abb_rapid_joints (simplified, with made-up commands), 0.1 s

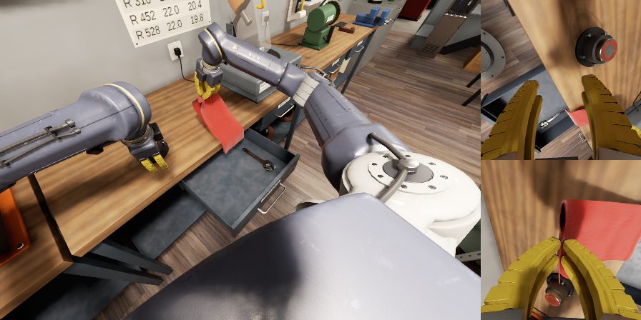R joints 68 45 -55 91 -149 105 83, 726 -328 1049, 40 9 -91, -89 -19 -41, 1. L joints 81 13 -78 120 113 -133 52, 508 -34 1063, 38 -4 -93, 92 -9 38, 67. Camera 81 -44 1477, 49 -36 -79, -59 -81 0
T_ROB_R: MoveAbsJ [68.1,44.8,-55.5,91.0,-149.2,104.7,82.8], v10, fine, tool0;
T_ROB_R: g_MoveTo 1.2;
T_ROB_L: MoveAbsJ [80.6,13.4,-78.2,119.6,112.5,-132.6,52.2], v10, fine, tool0;
T_ROB_L: g_MoveTo 67.2;

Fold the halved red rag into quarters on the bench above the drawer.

T_ROB_R: MoveAbsJ [71.5,40.6,-59.0,82.0,-147.4,100.6,82.0], v400, fine, tool0;
T_ROB_R: g_MoveTo 0.8;
T_ROB_L: MoveAbsJ [80.5,13.4,-78.2,119.6,112.5,-132.6,52.1], v10, fine, tool0;
T_ROB_L: g_MoveTo 66.6;
